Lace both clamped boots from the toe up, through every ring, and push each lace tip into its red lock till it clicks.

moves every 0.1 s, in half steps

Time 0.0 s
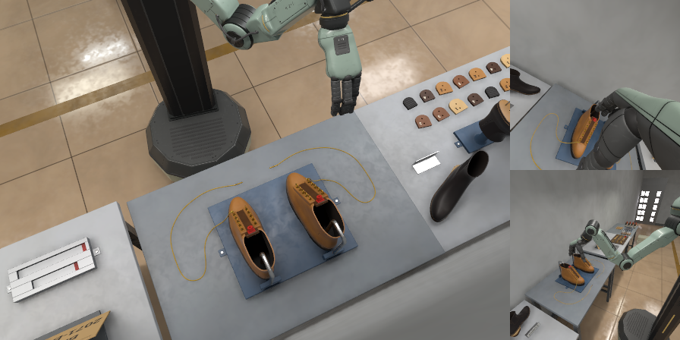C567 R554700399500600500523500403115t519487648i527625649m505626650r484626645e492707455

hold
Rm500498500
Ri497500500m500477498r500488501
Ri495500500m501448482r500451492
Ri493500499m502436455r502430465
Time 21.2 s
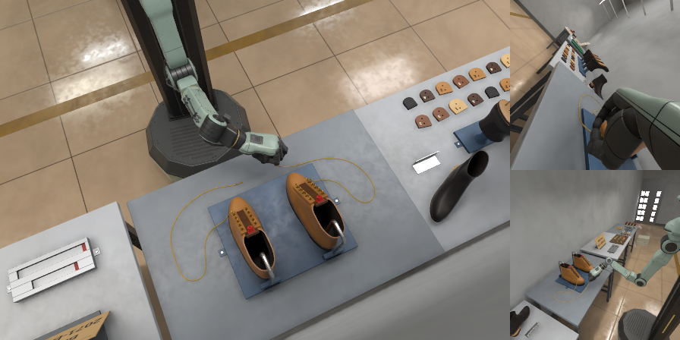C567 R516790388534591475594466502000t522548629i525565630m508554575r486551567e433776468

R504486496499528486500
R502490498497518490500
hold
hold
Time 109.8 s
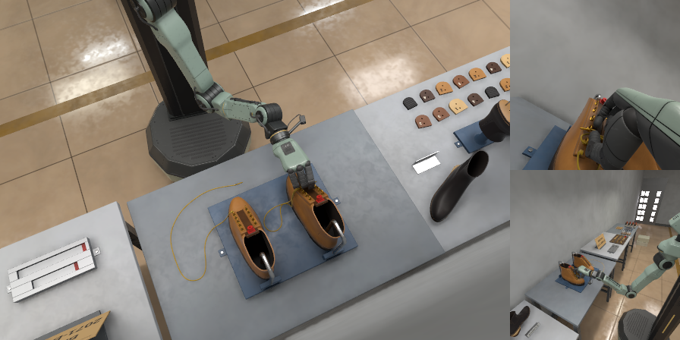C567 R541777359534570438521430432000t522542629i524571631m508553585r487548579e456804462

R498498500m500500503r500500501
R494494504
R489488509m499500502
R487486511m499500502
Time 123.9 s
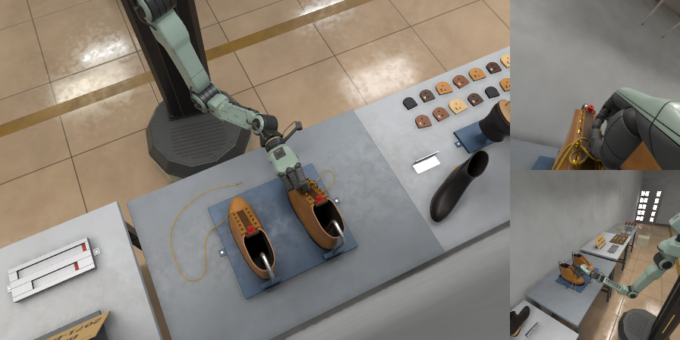C567 R539771353547551427498419442000t522548629i525563631m508554576r487551567e452806464

R496500498498524524500
R496500498498522522500
R496500498499512514500
hold
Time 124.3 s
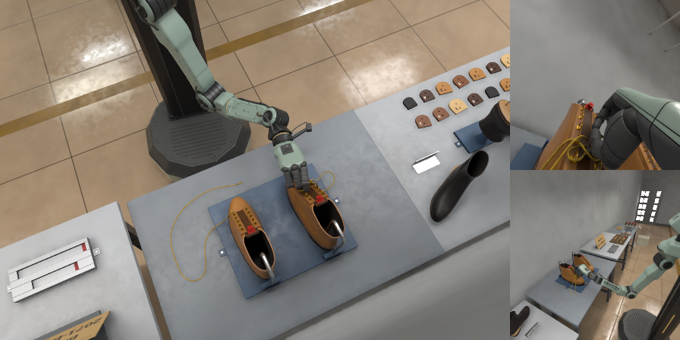C567 R537772353528555421503418443000t522548629i525563631m508554576r487551567e457804463

hold
hold
hold
Rt500504497i501496497m500500502r500499503
R498500498t500499498i500502498m500499508r500498506
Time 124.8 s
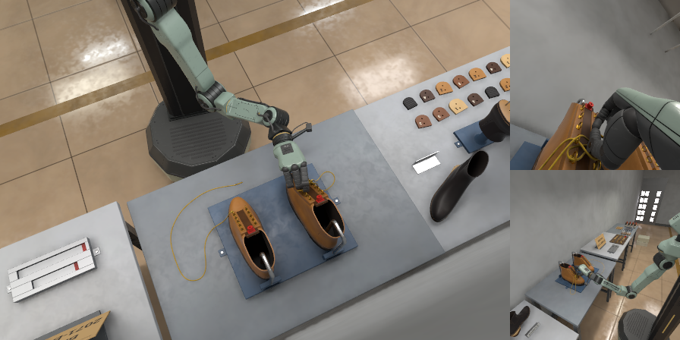C567 R537772353527555421503418443000t523548629i525563631m508554576r487551568e457804463

Rt499495499i499507499m500500509r500499509
Rt499495500i499507500m500499510r500500508
R498500500500500500500t499495501i499506501r500499506
R498500500t500496501m500499504r500499504
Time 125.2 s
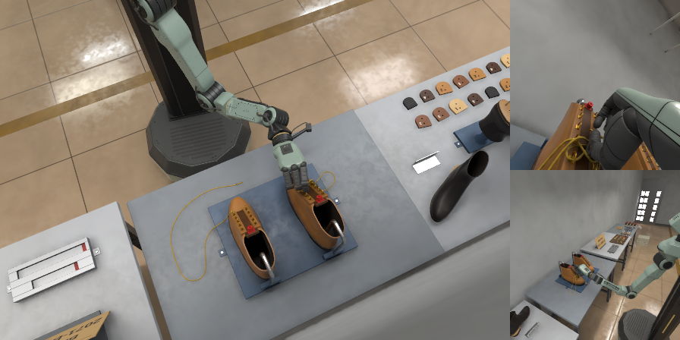C567 R537772353527555421503418443000t522544628i524570630m508552587r487550578e457804463

R499494506m500500502r500499502
R495486512t500497501i500502501
R489484513504490498500t500499500i500500501
R485486511510482495500t500501500i500499500
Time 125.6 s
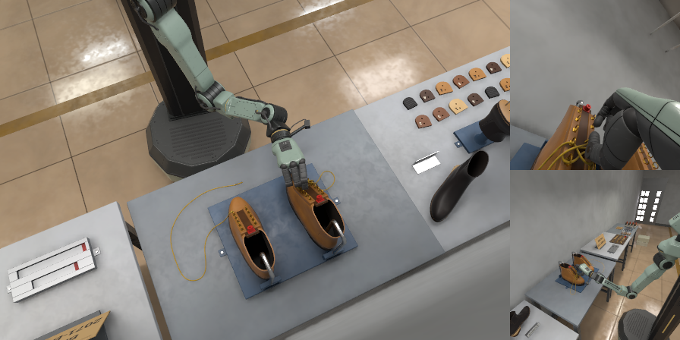C567 R536769355530556423504418442003t522540629i524572631m508552589r487549580e456805464

R482492502511476493500
R484498495513472491500t500502500
R483500493513472491500
R485502493511474493500
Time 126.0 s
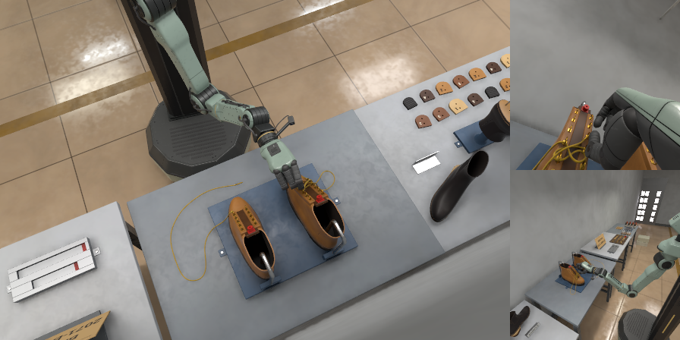C567 R533769355547561436511424436000t522542629i524571631m508552589r487549580e450806462

R487504491513474493500
R487504489513472493500
R489506487511474493500
R493512485511476493500
